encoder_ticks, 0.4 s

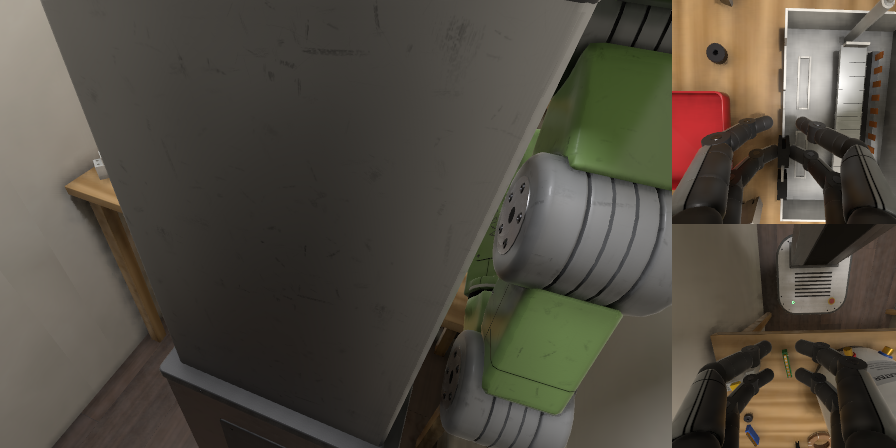R joints -3 -54 25 140 123 144 36, 194 -190 919, 0 0 -100, 0 100 0, 25, tips 19 -21 146, 18 20 147, -18 20 147, -18 -20 147. L joints 27 -14 26 92 137 142 102, 380 292 833, 0 -22 -97, -100 0 0, 24, tips 18 20 146, 18 -20 147, -18 -12 145, -18 12 145. Torso joints 772. Base. Camera -314 -91 1442, 70 20 -68, 35 -93 8
2010,1438,2330,3639,3448,3689,2462,25,19,-21,146,18,20,147,-18,20,147,-18,-20,147,2351,1893,2341,3096,3607,3660,3204,24,18,20,146,18,-20,147,-18,-12,145,-18,12,145,772,0,0,2048

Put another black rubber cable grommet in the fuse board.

2007,1439,2331,3639,3446,3690,2464,26,19,-21,146,18,20,147,-18,20,146,-18,-20,147,2246,1867,2315,3153,3541,3560,3341,24,18,20,146,18,-20,147,-18,5,138,-18,-4,139,772,0,0,2048
